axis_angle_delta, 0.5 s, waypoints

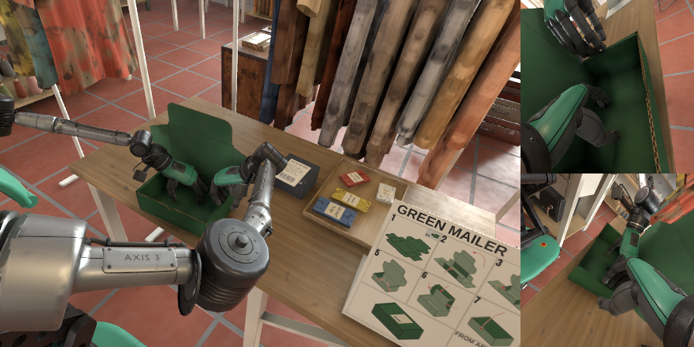R 501 -206 90, 0 2 -100, -6 100 2, 27, tips 15 24 124, 21 66 124, 4 67 124, -13 70 122, -28 72 109. L 506 -57 17, 1 0 -100, -50 87 -1, 58, tips 15 -11 124, 23 -83 125, 6 -84 126, -9 -40 66, -21 -39 60. Base. Camera 26 -529 714, 68 32 -66, 49 -87 7

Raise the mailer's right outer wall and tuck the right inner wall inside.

right position: 0.1 -0.4 -1.9; rotation: -0.96 0.28 -0.08 1.2; gripper: 3.5; thumb: 0.0 0.0 0.0; index: -0.1 1.0 0.3; middle: 0.0 0.6 0.3; ring: 0.0 0.0 0.0; little: 0.0 -0.1 0.0
left position: 0.0 0.1 -1.3; rotation: 0.35 0.86 -0.37 0.7; gripper: 4.2; thumb: -0.3 -0.8 0.0; index: 0.0 0.0 0.0; middle: 0.1 0.0 0.1; little: 0.0 0.0 0.0
base: 0.0 0.0 0.0
